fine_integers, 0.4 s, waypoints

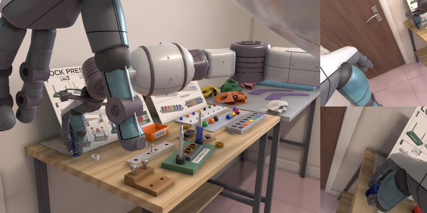R 999 14 54, 0 0 -100, 93 -36 0, 16, tips 21 41 153, 34 77 154, 9 77 154. L 599 429 306, 0 0 -100, -100 0 0, 119, tips 22 14 152, 30 -130 154, 6 -130 154. Base. Camera 396 625 387, 45 -86 -24, -88 -47 2
99910,1401,5421,25907,17742,46,1580,2130,4092,15269,3384,7717,15371,853,7707,15378,59870,42876,30575,22213,-22192,-11,11900,2152,1358,15193,2991,-12963,15359,581,-13017,15446,0,0,0

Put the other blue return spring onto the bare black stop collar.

93491,-1171,11161,25985,17632,-4,69,2225,5204,14985,3285,7120,15272,852,7111,15181,59814,42828,30628,22220,-22198,-13,11900,2152,1358,15193,2991,-12963,15358,581,-13017,15446,-2,-4,0
